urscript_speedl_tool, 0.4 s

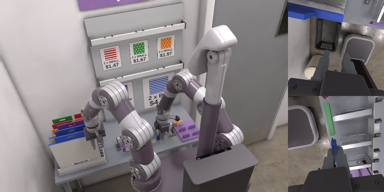R 42 1068 991, -7 100 2, -31 -4 95, 9. L -288 919 803, 0 100 0, 95 0 30, 30. Base. Camera 1184, -4 61 79, 100 6 0

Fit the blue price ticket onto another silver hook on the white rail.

speedl(in_tool([-0.001, 0.001, 0.016, 0.00, -0.14, 0.00]), a=5) # right
rq_move(235) # right
speedl(in_tool([0.000, 0.000, 0.000, 0.00, 0.00, 0.00]), a=5) # left
rq_move(173) # left
set_base([0.000, 0.000, 0.000])
